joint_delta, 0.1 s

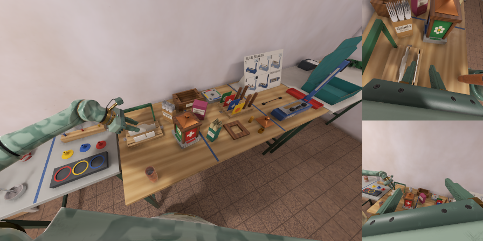R joints 32 54 67 143 -99 113 -38, 238 -317 599, 79 61 -7, 58 -70 41, 110. L joints 36 63 -44 105 -109 63 -55, 470 264 165, 31 -55 -77, -89 -46 -3, 34. Torso joints 396. Base. Head 6 49. Camera 125 8 630, 66 7 -75, 10 -100 0

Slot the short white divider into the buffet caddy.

L505465472431479505480500 B500500500
